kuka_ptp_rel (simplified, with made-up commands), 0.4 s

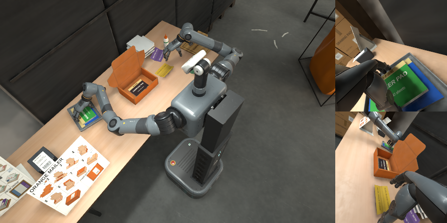R joints 6 67 9 126 93 -80 -20, 474 -285 1055, -1 1 -100, 55 84 0, 94, tips 16 -9 123, 29 102 125, 6 102 124, -18 102 121. L joints 53 43 -52 62 31 -95 108, 689 409 927, 1 3 -100, -11 -99 -4, 96, tips 17 19 119, 30 -112 121, 6 -113 122, -18 -112 118. Torso joints 688. Base. Camera -306 580 2237, 37 -36 -86, -74 -67 -4

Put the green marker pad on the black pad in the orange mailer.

R: PTP_REL {A1 0.14, A2 0.01, A3 -0.14, A4 -0.05, A5 -0.03, A6 0.00, A7 0.04}
R: GRIP(94.0)
L: PTP_REL {A1 0.06, A2 -0.07, A3 -0.04, A4 -0.20, A5 0.03, A6 0.10, A7 -0.06}
L: GRIP(88.7)
L: SET_thumb({thumb_x -0.1, thumb_y -20.9, thumb_z 3.7})
L: SET_index({index_x -0.7, index_y 10.3, index_z 2.3})
L: SET_middle({middle_x 0.0, middle_y 4.9, middle_z 0.2})
L: SET_ring({ring_x 0.0, ring_y 6.2, ring_z 1.4})
